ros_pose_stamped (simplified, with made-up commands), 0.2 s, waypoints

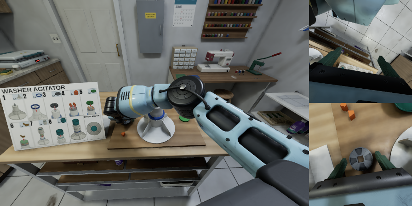R 648 14 28, 46 -13 -88, -28 -96 0, 86. L 227 286 363, 0 0 -100, 0 100 0, 110. Base. Head -17 37. Camera 175 -26 490, 76 -24 -60, -30 -96 0
right_pose: {position: {x: 0.6484, y: 0.0141, z: 0.0278}, orientation: {x: 0.960, y: -0.135, z: 0.245, w: 0.033}}
right_gripper: {position: 0.0856}
left_pose: {position: {x: 0.2272, y: 0.2864, z: 0.3632}, orientation: {x: 0.000, y: -1.000, z: 0.000, w: 0.000}}
left_gripper: {position: 0.1100}
base: {forward: 0.0000, left: 0.0000, turn_left: 0.000}
head: {pan: -0.301, tilt: 0.649}

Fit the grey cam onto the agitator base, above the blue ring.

right_pose: {position: {x: 0.6494, y: 0.0136, z: 0.0284}, orientation: {x: 0.959, y: -0.135, z: 0.245, w: 0.033}}
right_gripper: {position: 0.0606}
left_pose: {position: {x: 0.2273, y: 0.2864, z: 0.3633}, orientation: {x: 0.000, y: -1.000, z: 0.000, w: 0.000}}
base: {forward: 0.0000, left: 0.0001, turn_left: 0.000}
